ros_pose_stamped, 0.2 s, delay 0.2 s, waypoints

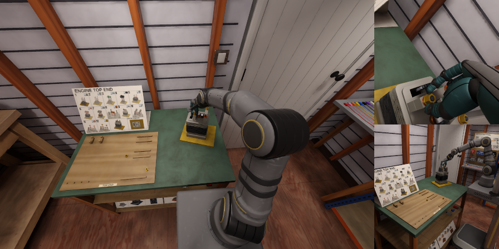R 543 79 227, 0 0 -100, 97 23 0, 7, tips 7 25 105, 20 52 106, 5 37 59. Base. Camera 17 154 746, 65 -4 -76, -6 -100 0
pose: {position: {x: 0.5431, y: 0.0791, z: 0.2275}, orientation: {x: 0.621, y: 0.784, z: -0.002, w: 0.001}}
gripper: {position: 0.0071}
thumb: {thumb_x: 0.0071, thumb_y: 0.0249, thumb_z: 0.1047}
index: {index_x: 0.0200, index_y: 0.0517, index_z: 0.1057}
middle: {middle_x: 0.0055, middle_y: 0.0375, middle_z: 0.0585}
base: {forward: 0.0000, left: 0.0000, turn_left: 0.000}

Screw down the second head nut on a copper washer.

pose: {position: {x: 0.5433, y: 0.0785, z: 0.2279}, orientation: {x: 0.621, y: 0.784, z: 0.002, w: -0.001}}
gripper: {position: 0.0000}
thumb: {thumb_x: 0.0131, thumb_y: 0.0417, thumb_z: 0.1019}
index: {index_x: 0.0179, index_y: 0.0348, index_z: 0.1006}
middle: {middle_x: 0.0055, middle_y: 0.0374, middle_z: 0.0577}
base: {forward: 0.0000, left: 0.0001, turn_left: 0.000}
